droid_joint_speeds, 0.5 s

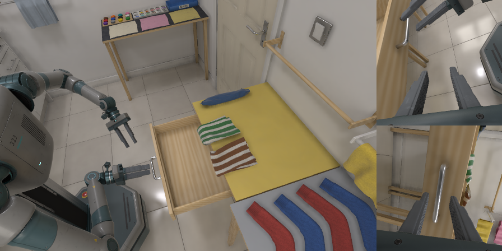R joints 24 19 -99 113 -57 -99 2, 443 -16 693, 98 0 -22, 22 0 98, 41. L joints -1 61 -37 127 71 -38 -64, 380 184 691, 23 -72 -66, -94 1 -34, 43. Torso joints 647. Base. Camera 582 -583 1641, 12 63 -77, 95 -29 -9

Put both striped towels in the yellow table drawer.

[-0.15, 0.07, 0.44, 0.59, 0.14, 0.00, -0.64, 0.65, 0.45, -0.01, 0.08, -0.05, 0.32, -0.40, 0.15, 0.63, 0.001, 0.000, 0.000, 0.000]
